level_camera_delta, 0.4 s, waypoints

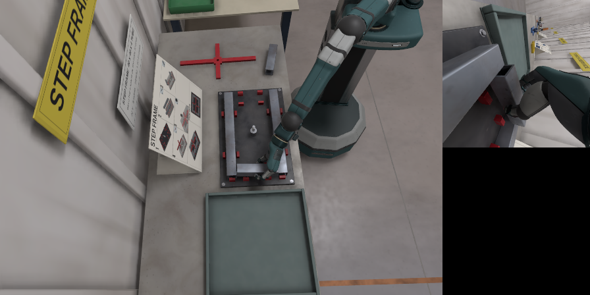R 72 1129 428, -63 77 -4, 0 -5 -100, 34, tips 14 22 124, 21 71 125, 4 71 125. Base. Camera 2040, -6 90 42, 100 7 0

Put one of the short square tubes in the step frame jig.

R500522500501500499485t503528491i499483495m500490497 B500500500
